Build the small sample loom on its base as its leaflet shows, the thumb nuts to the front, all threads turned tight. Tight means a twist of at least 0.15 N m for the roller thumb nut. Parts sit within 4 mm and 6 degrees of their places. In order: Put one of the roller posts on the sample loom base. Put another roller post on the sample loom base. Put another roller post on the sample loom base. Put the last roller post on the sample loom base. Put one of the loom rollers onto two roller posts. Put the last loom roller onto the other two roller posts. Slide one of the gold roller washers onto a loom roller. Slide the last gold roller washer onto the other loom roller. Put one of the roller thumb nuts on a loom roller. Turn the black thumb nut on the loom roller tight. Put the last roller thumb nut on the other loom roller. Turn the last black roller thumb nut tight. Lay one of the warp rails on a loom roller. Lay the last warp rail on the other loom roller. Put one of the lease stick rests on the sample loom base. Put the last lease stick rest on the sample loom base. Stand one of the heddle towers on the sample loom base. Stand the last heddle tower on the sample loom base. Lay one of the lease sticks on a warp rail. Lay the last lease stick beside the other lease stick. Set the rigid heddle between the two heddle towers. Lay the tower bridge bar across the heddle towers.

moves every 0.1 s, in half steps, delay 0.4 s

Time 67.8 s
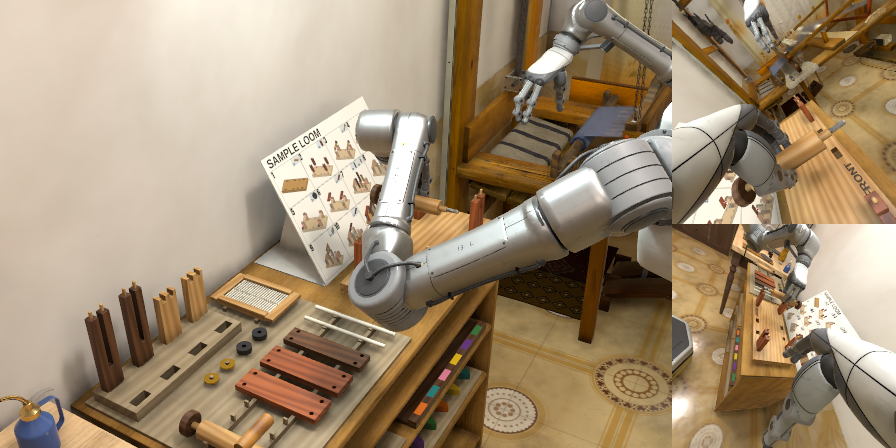C531 R617670656500600500412500453104t509490633i526612635m506613635r490543572e705651627 L538688591503600503447505415026t515471634i526429635m507428635r489453560e519674489

L563500594t500482495
L557506590t500482495
L542522566t500482495
L526536535t500482495
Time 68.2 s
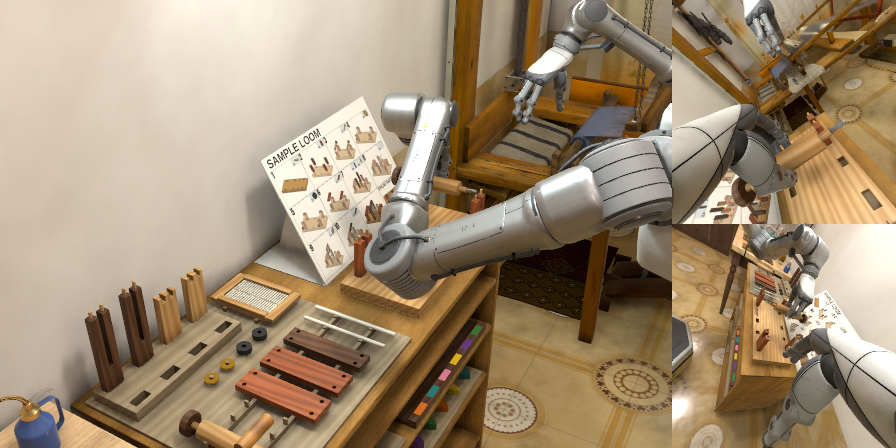C531 R617670656500600500412500453104t509490633i526612635m506613635r490543572e705651627 L552688612503600503447505415026t515471634i526429635m507428635r489453560e526672510

L509530511t500482495
Lt500482495
L500500498t500482495
Lt500482495
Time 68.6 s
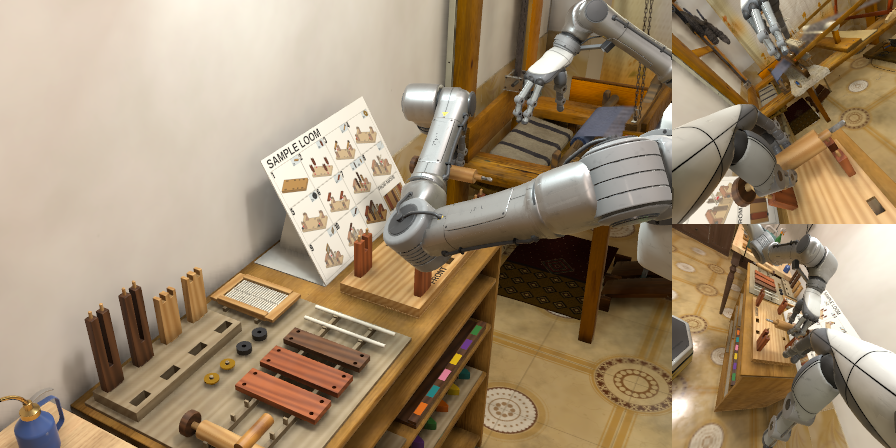C531 R617670657500600499412500453104t509490633i526612635m506613635r490543572e705651627 L561693626503600503447504415026t515471634i526429635m507428635r489453560e534671522

Lt500482495
Lt500482495
L499498496t500482495
L497498496t500483495
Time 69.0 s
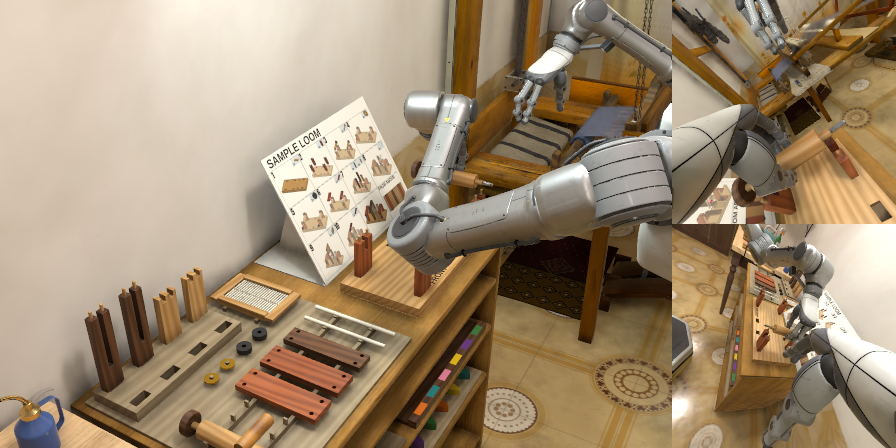C531 R617670656500600499412500453104t509490633i526612635m506613635r490543572e705651627 L561695627503600504447505415026t515471634i526429635m507428635r489453560e535672522

Lt500483495
Lt500482495
Lt500482495
Lt500482495
L500504496502500502500t500482495
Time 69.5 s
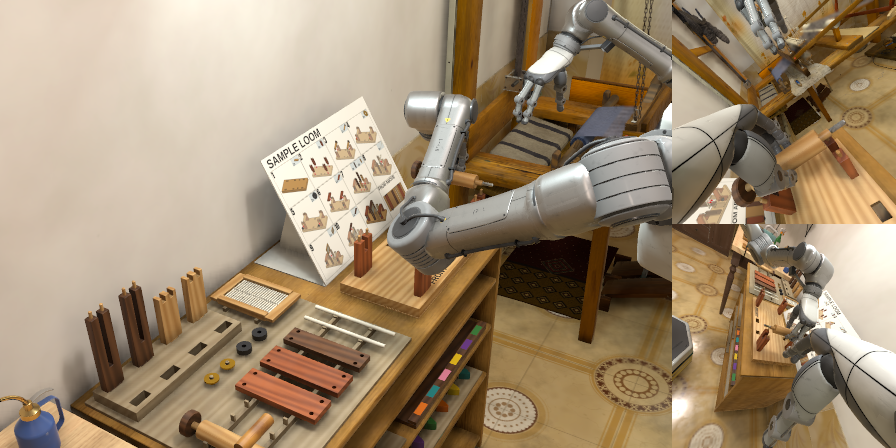C531 R617670656500600499412500453104t509490633i526612635m506613635r490543572e705651627 L561695627503600504447505415026t515471634i526429635m507428635r489453560e534672522

L501512494503498506500t500482495
L501516494503498506500t500482495
L500510496t500483495
L502508496t500483495
L500508496t500482495
L500514498t500482495
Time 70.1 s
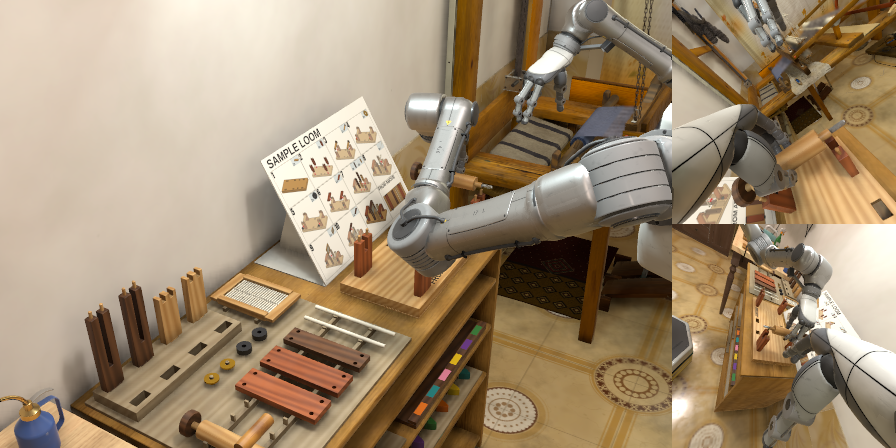C531 R617670656500600499412500453104t509490633i526612635m506613635r490543572e705651627 L560697626500600506448505415026t515471634i526429635m507428635r489453560e535674520

L498522498t500482495
L499528496t500483495
L500528496t500483495
L500528498t500483495
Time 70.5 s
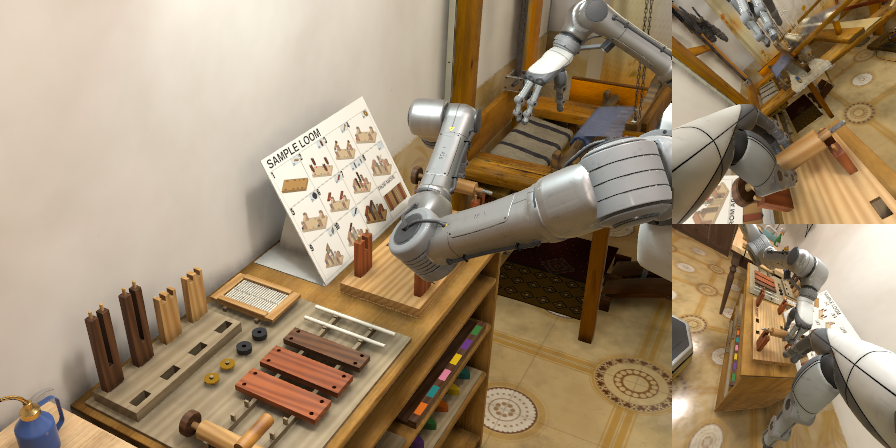C531 R617670656500600499412500453104t509490633i526612635m506613635r490543572e705651627 L561699626499600506448505415026t515471634i526429635m507428635r489453560e535675520

L500528498t500482495
L500522496502500500500t500482495
Lt500482495
Lt500483495
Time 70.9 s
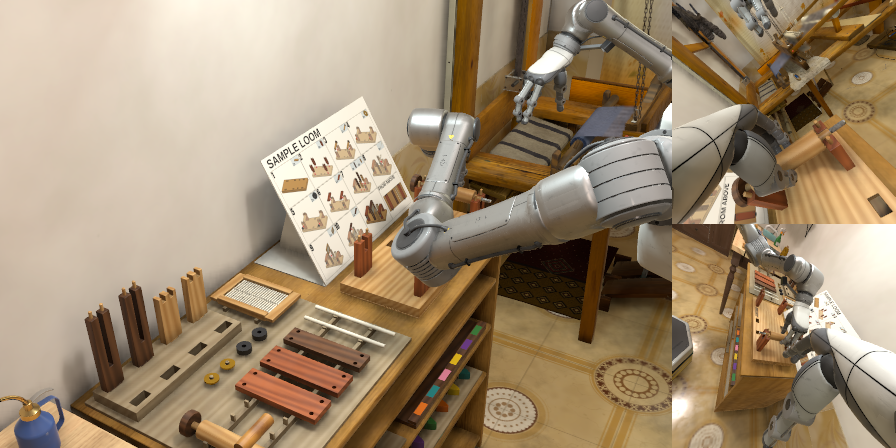C531 R617670656500600499412500453104t509490633i526612635m506613635r490543572e705651627 L561705626499600506448505415026t515471634i526429635m507428635r489453560e536677519

Lt500483495
Lt500483495
L500498498t500491498i499505499m500504499
Lt500500501i500500501m500501500
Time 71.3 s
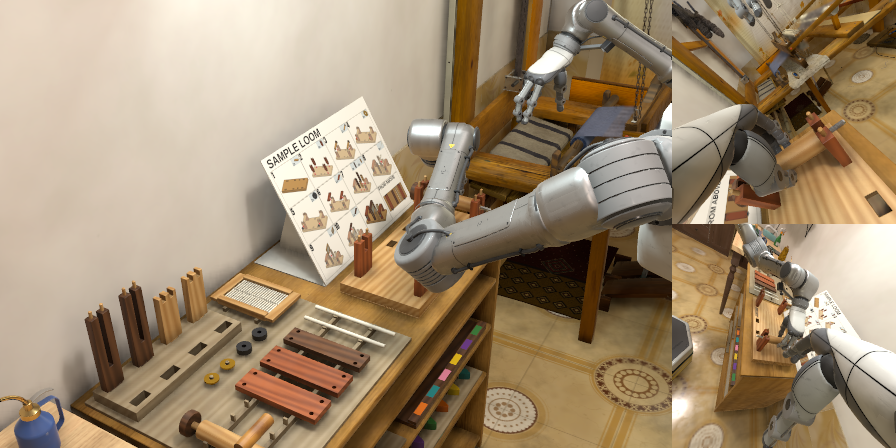C531 R617670656500600499412500453104t509490633i526612635m506613635r490543572e705651627 L561710626499600507448505415026t515471634i526429635m507428635r489453560e537679518

L500498498500500502500t500501500i500499500m500499500
hold
L498486498t500500499i500499499m500499499
L498460498t500501500i500498500m500498500
L499434496500500498500t499504500i500494500m500495500
L499418494r500502505
L485428474498500500500
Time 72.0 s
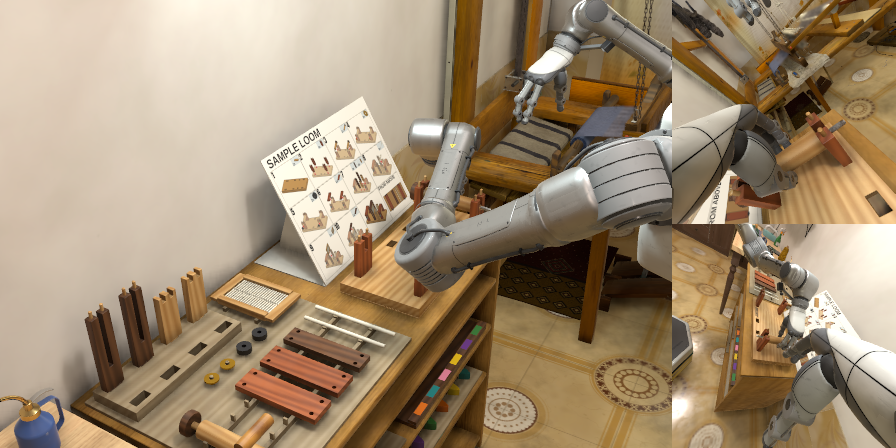C531 R617670657500600499412500453104t509490633i526612635m506613635r490543572e705651627 L561709626498600506448505415030t515473634i526427635m507427635r489453560e537678518

L463456441496500501500r500501506
L446484413496500501500r500501506
L440496402494500501500i499500500r500501505e461510427
L440500402494500501500r500501504
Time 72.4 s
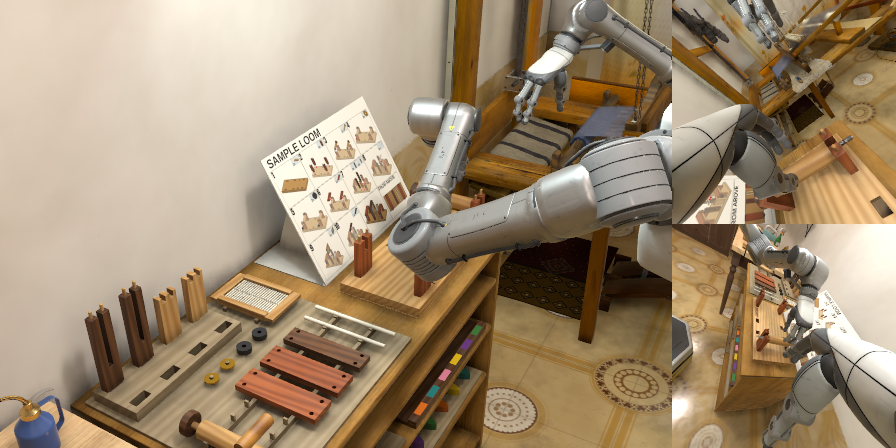C531 R617670657500600499412500453104t509490633i526612635m506613635r490543572e705651627 L559694625499600506448505415039t514477634i526421635m507422635r489455564e533673519

L439500404494500503500r500501502
L440500402492500503500
L440500402492500501500
L440500402492500501500
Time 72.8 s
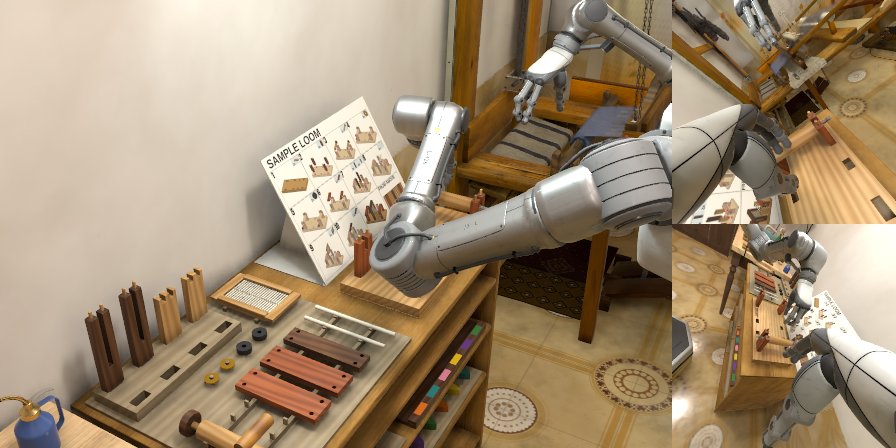C531 R617670656500600499412500453104t509490633i526612635m506613635r490543572e705651627 L548692606497600504448502414040t514477634i525421635m507422635r489456570e524675504

L440502402492500501500
L439502404492500501500
L439500404494500503500e484486417
L442500402494500503500
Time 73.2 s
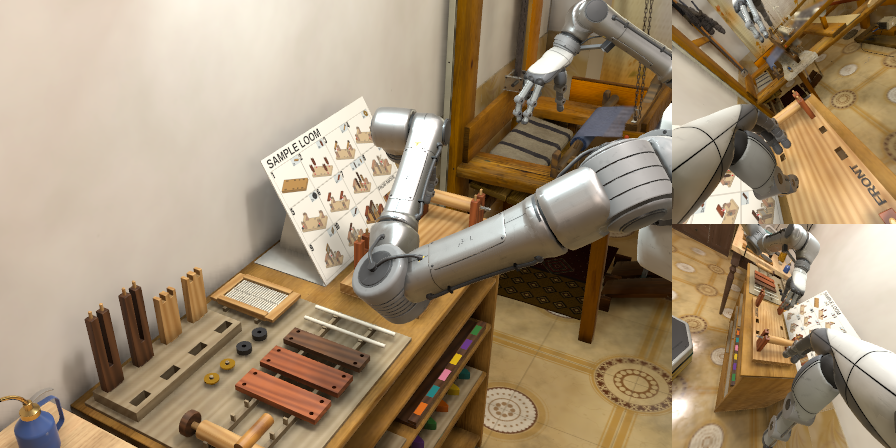C531 R617670656500600499412500453104t509490633i526612635m506613635r490543572e705651627 L535692586495600499448497414040t514477634i525421635m507422635r489457571e517673485

L442502402492500501500
L439500404492500501500
L439500404494500503500
L440500402494500503500
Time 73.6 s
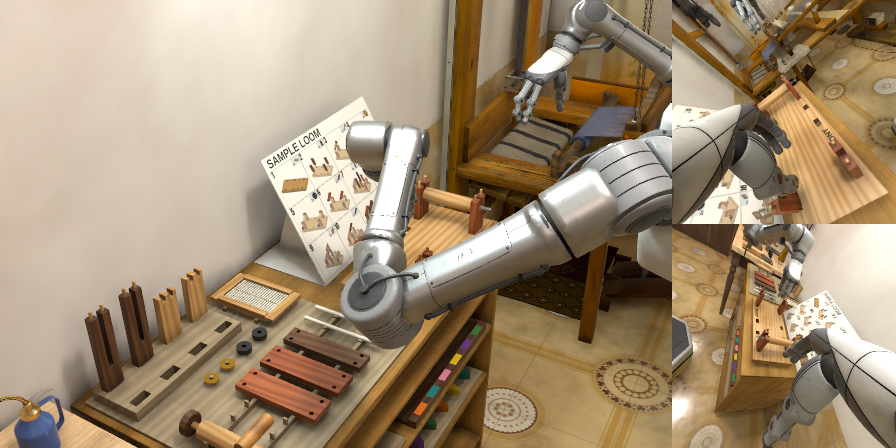C531 R617670656500600499412500453104t509490633i526612635m506613635r490543572e705651627 L522692565493600496449493414040t514477634i525421635m507422635r489457571e513670466

L442500402492500501500e501468426
L441500404492500501500e506472432
L441500404492500503500
L440500402
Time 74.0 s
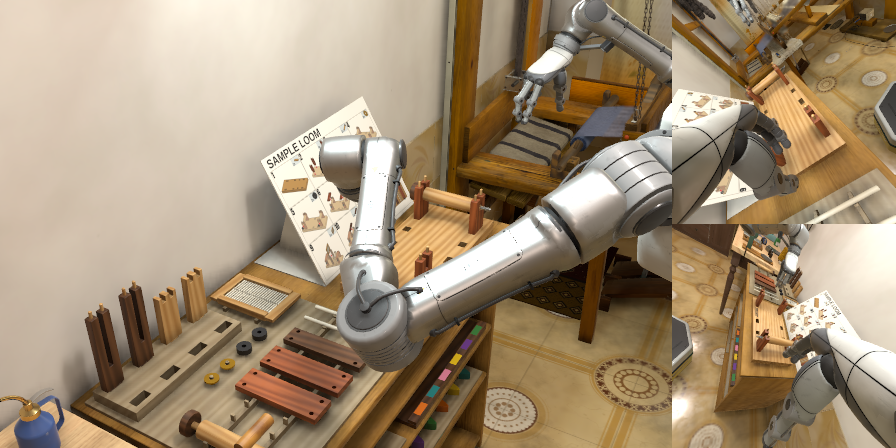C531 R617670656500600499412500453104t509490633i526612635m506613635r490543572e705651627 L510692545491599492449488415040t514477634i525421635m507422635r489457571e512663447

L442500402494500501500
L441500404492500503500
L441500404492500503500
L441500404494500503500
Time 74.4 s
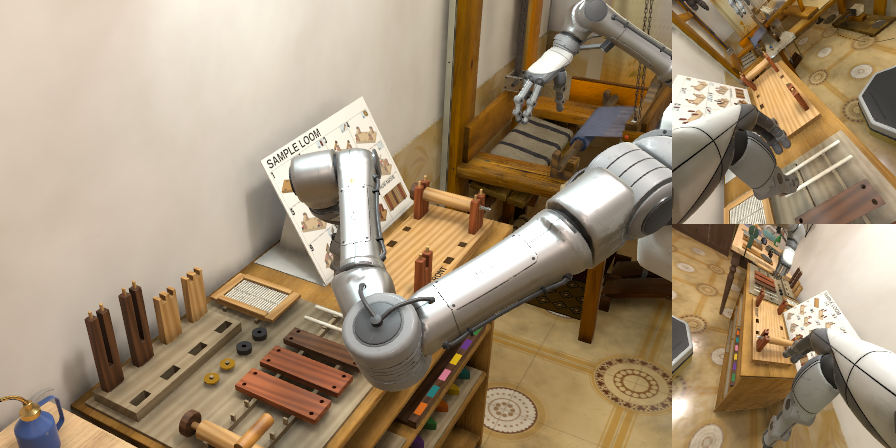C531 R617670656500600499412500453104t509490633i526612635m506613635r490543572e705651627 L497692525490599488449484416040t514477634i525421635m507422635r489457571e514656431

L441500404494500503500
L441500404492500503500e512480469
L441500404492500503500
L443500404494500503500
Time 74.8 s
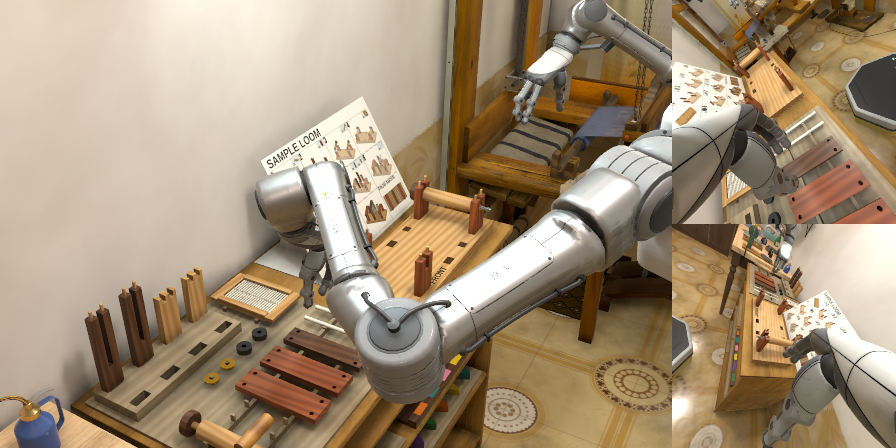C531 R617670656500600499412500453104t509490633i526612635m506613635r490543572e705651627 L484692505488598484449480416040t514477634i525421635m507422635r489457571e517649419

L443502404494500503500
L443510404492498503500
L445524407492498503500
L448544415494500503500
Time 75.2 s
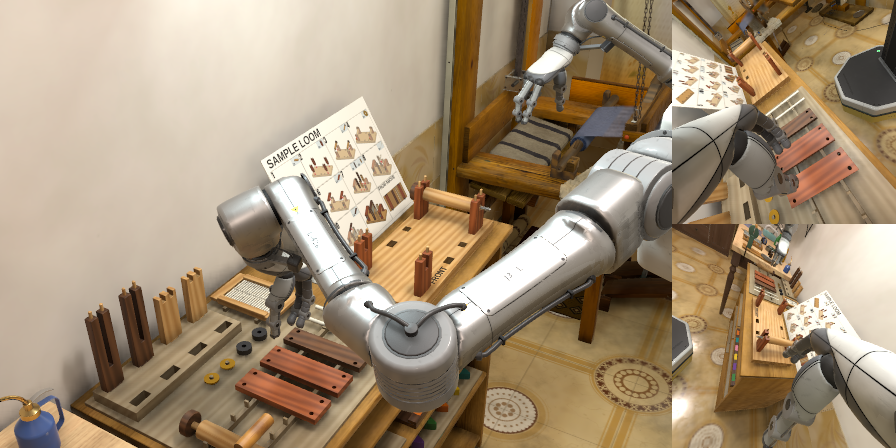C531 R617670656500600499412500453104t509490633i526612635m506613635r490543572e705651627 L473692487487597480449476417040t514477634i525421635m507422635r489457571e520646413

L455562424494500503500
L463566437494500503500
L474560452
L485542472
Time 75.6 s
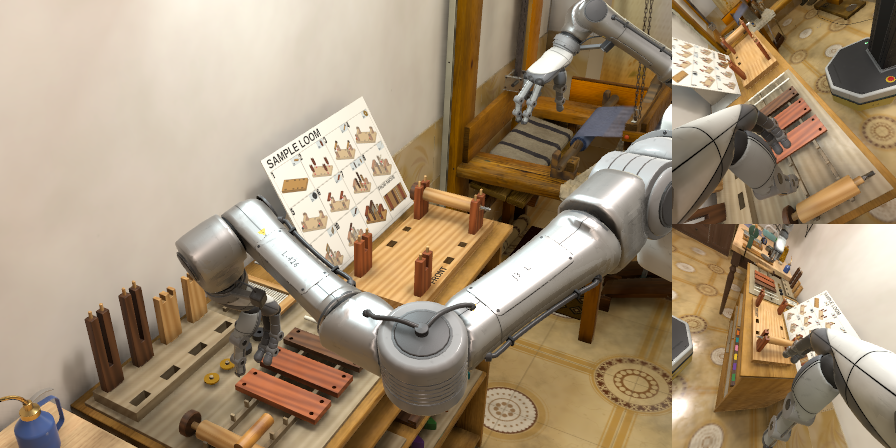C531 R617670656500600500412500453104t509490633i526612635m506613635r490543572e705651627 L459698465485596476450472418040t514477634i525421635m507422635r489457571e522644409

L496520485
hold
hold
hold
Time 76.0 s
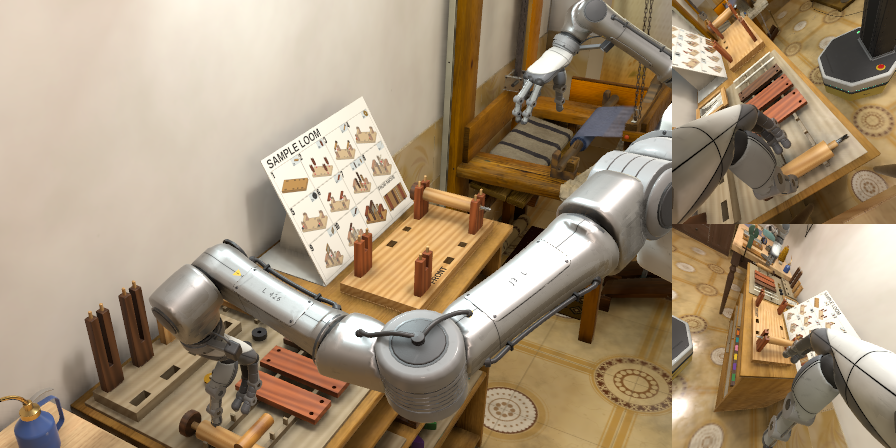C531 R617670656500600500412500453104t509490633i526612635m506613635r490543572e705651627 L453710455485595474450470419040t514477634i525421635m507422635r489457571e522648411

hold
hold
L504496502
L506496503
hold
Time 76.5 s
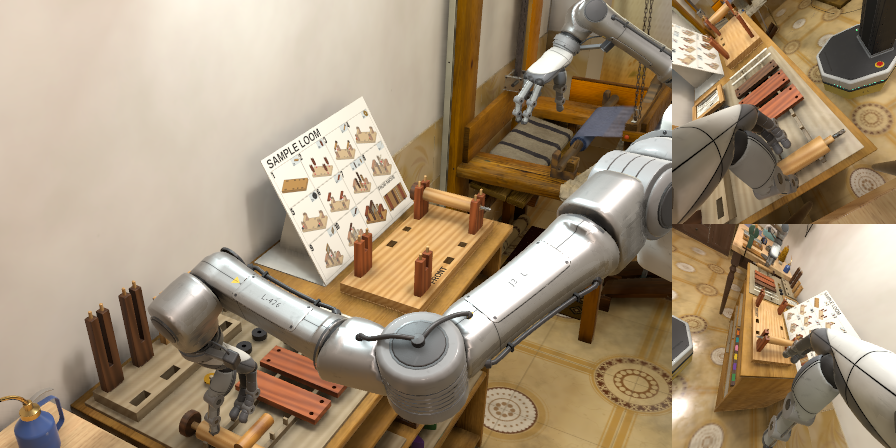C531 R617670656500600500412500453104t509490633i526612635m506613635r490543572e705651627 L453711455484595474450469419040t514477634i525421635m507422635r489457571e522648411

hold
L502498498
L502500498
L504516499500500502500
L504532499
